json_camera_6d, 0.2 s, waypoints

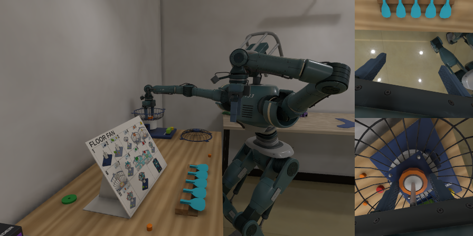R -215 -16 1639, 1 97 24, 50 -21 84, 63. L 220 -11 804, 0 97 24, 39 -22 90, 110. Base. Camera 507, 0 -97 -23
{"right": {"position": [-0.215, -0.016, 1.639], "rotation": [-0.864, -0.115, 0.491, 0.504, -0.208, 0.838], "gripper": 0.063}, "left": {"position": [0.220, -0.011, 0.804], "rotation": [-0.922, -0.092, 0.375, 0.386, -0.217, 0.897], "gripper": 0.110}, "base": [0.000, 0.000, 0.000]}

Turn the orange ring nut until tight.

{"right": {"position": [-0.215, -0.016, 1.639], "rotation": [-0.960, -0.057, 0.274, 0.280, -0.223, 0.934], "gripper": 0.023}, "left": {"position": [0.220, -0.011, 0.804], "rotation": [-0.922, -0.091, 0.375, 0.386, -0.217, 0.897], "gripper": 0.110}, "base": [0.000, 0.000, 0.000]}
